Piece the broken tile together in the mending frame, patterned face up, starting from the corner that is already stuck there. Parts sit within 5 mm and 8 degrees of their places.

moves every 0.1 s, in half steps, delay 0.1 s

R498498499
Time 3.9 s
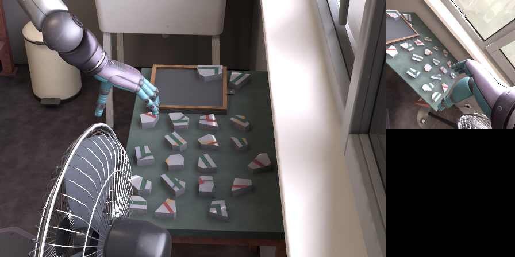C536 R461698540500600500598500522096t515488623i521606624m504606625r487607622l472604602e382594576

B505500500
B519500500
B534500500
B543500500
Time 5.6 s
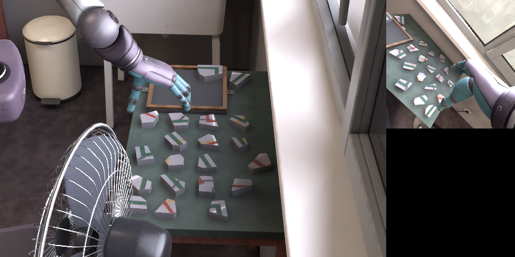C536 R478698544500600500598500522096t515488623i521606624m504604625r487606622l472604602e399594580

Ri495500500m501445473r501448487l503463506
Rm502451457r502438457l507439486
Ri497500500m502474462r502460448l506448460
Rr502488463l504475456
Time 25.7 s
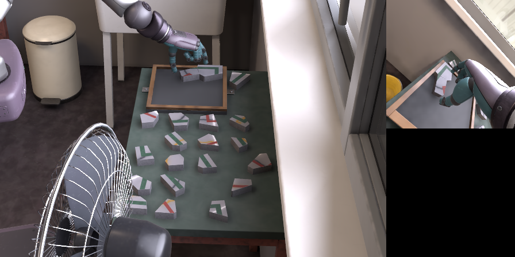C536 R498742657517598504596482522054t515499624i515594625m506544574r490540566l479539559e400635654

R489490377506440513500e595474432
R487496355508430519500e628482408
R484498346509422524500e641498394
R483498341508420528500e641516387
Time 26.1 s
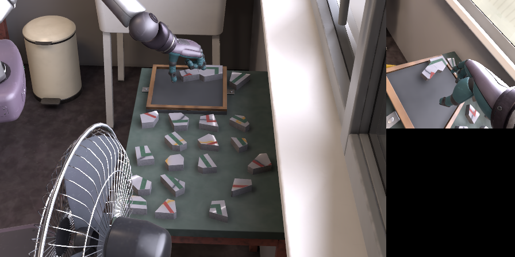C536 R497740635505599512581489558054t515499624i515594625m506544574r490540566l479539559e418632641

R481498341505418529500e630536388
R482498339500420525500e616548392
R480500338498420518500e602556396
R479500340498420512500
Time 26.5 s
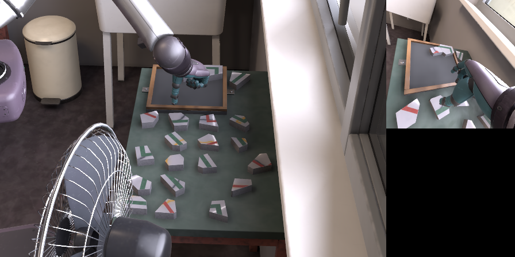C536 R494740612488599511552497585054t515499624i515594625m506544574r490540566l479539559e438638624

R479500342498420506500
R480500345499422502500
R480500345499422502500
R480504345499422502500
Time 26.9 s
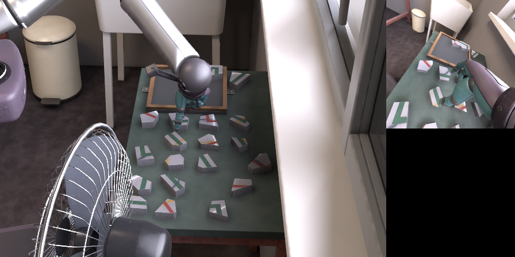C536 R491740585481598503509499600054t515499624i515594625m506544574r490540566l479539559e450647608

R480508347499422502500
R480516351500424500500e530548405
R480522359500428500500e524546411
R484526379500438500500e517542426
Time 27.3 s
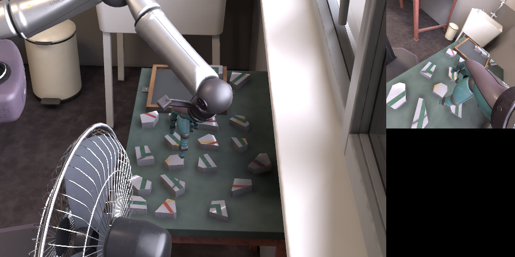C536 R488742559481598494465499594054t515499624i515594625m506544574r490540566l479539559e456655592

R486526405500452500500
R490522438500468500500
R493518464500482500500
hold
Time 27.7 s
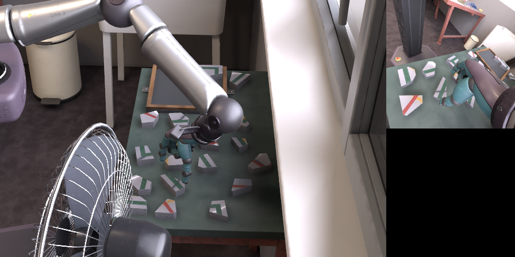C536 R486746544483598490441498581054t515499624i515594625m506544574r490540566l479539559e458661585

R497504495498496499500
hold
hold
hold
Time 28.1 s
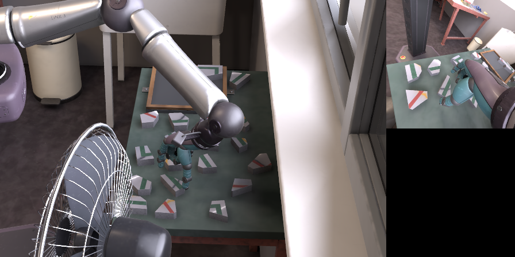C536 R486747542484598489439499579054t515499624i515594625m506544574r490540566l479539559e458662585

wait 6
R497498501
hold
hold
R499500502
hold
hold
R497508501
R497518501
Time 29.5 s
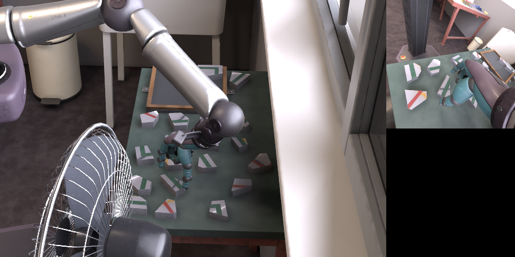C536 R486747543484598489439499579054t515499624i515594625m506544574r490540566l479539559e458662585

R497530501
R497532501
R498526499
R498516499
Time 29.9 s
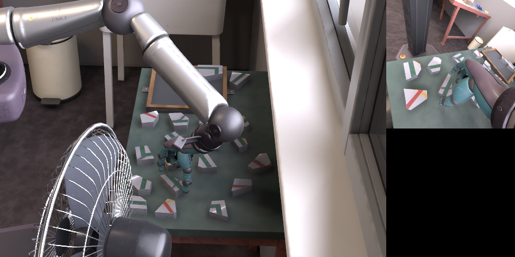C536 R486753543484598489439499579054t515499624i515594625m506544574r490540566l479539559e459665584

R498508499
hold
hold
hold
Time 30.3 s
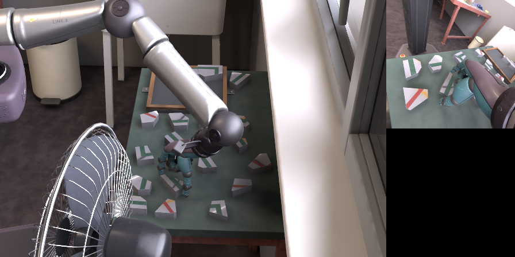C536 R486754543484598489439499579054t515499624i515594625m506544574r490540566l479539559e459666584

Rt500512500i500488500
hold
Rt500501500i500499500
Rt500504500i500497500m500500499r500500499l500501499
Rt501511500i501489500m500500497r500500497l501501498
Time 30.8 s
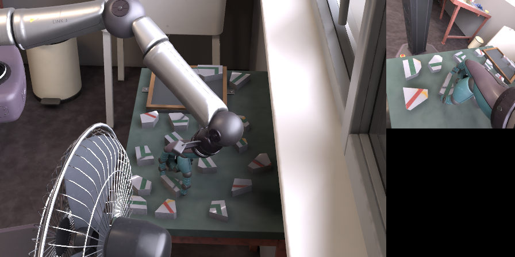C536 R486754543484598489439499579043t515507625i515586626m506544573r490540565l479539559e459666584

Rt501519499i501482499l501501497
Rm500500497r500500497
Rt500518498i501483498m500500497r500500497l500500498
Rt501518498m500500497r500500497l500500498
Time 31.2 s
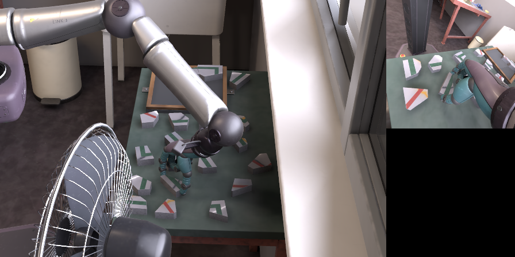C536 R486754543484598489439499579041t515509624i515584626m506544569r490540561l479540555e459666584

Rm500500497r500500497l500500498
R497496501m500500497r500500497l500501498
R497488501
R499474502m500500497r500501498l500501498
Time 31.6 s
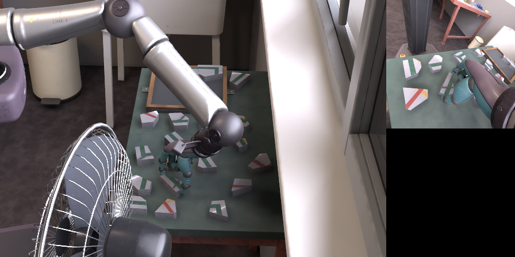C536 R486754543484598489439499579040t515509624i515585625m506544566r490540558l479541553e459665584

R499458502
R499450508500504500500
R500446521499512502500m500501498r499501499l500501499
R501452544499524502500
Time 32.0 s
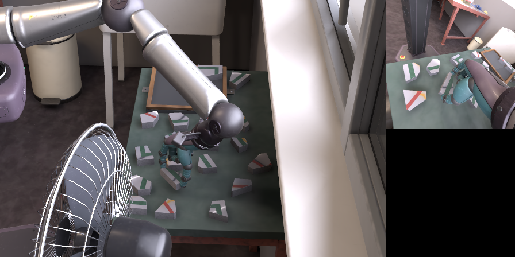C536 R486746544484598489440499580041t515509624i515585625m506544563r490541557l478541552e458661586

R502464574500538500500
R504478606500552500500r500502499
R506488632500566500500
R506494647500574500500
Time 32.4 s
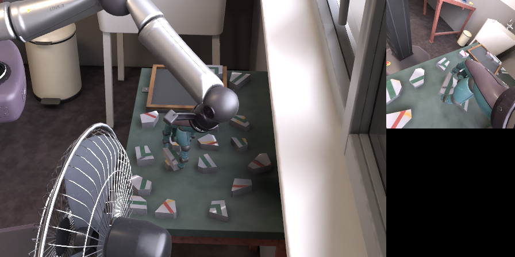C536 R487742560481598493464499593041t515509624i515585625m506545562r490543556l478542551e455653594

R506498653500578500500
R505498655501578498500
R505498655501580498500
R505498655501580498500
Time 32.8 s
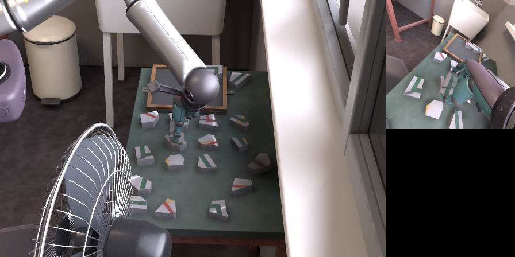C536 R488742589481598503514500599041t515509624i515585625m506545562r490543556l478542551e448643609

R505498655502580501500
R505498655502578501500
R505496655500578500500
R505496655501578498500e405458596
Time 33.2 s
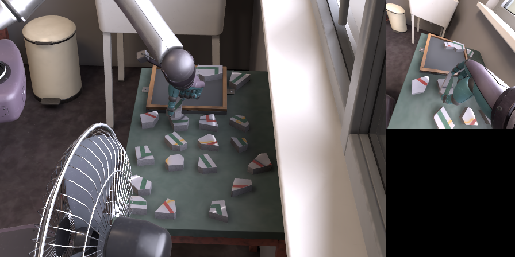C536 R489742616484598512557500582041t515509624i515585625m506545562r490543556l478542551e436634623

R503496654501580498500
R503500654501580498500
R503500654500580500500
R504502652500578500500e397490574
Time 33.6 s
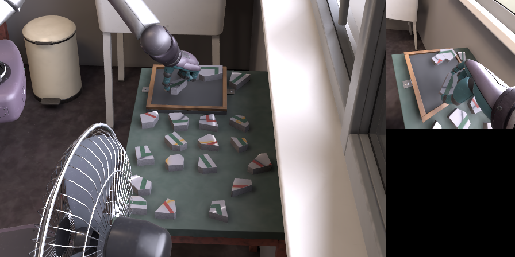C536 R490742643491598518588500548041t515509624i515585625m506545562r490543556l478542551e419628638

R503504650498574499500
R503506635499566497500
R504506613499556497500
R504506581501542498500
